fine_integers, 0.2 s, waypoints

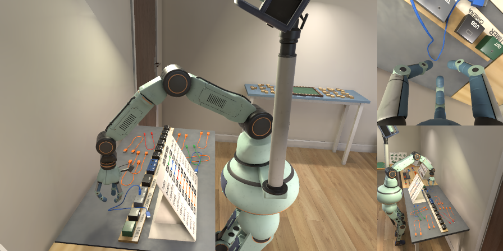R 555 168 92, 0 0 -100, -4 100 0, 35, tips 0 -25 146, 22 13 146, -22 13 146. Base. Camera 191 1072 843, 6 -91 -41, -100 -8 4
55454,16842,9169,653,-31379,50,3484,0,-2548,14626,2174,1279,14625,-2217,1271,14640,0,0,0

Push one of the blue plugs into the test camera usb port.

54875,16318,5969,987,-31374,46,2732,0,-2248,14626,1874,1079,14625,-1917,1071,14640,-32,-41,3
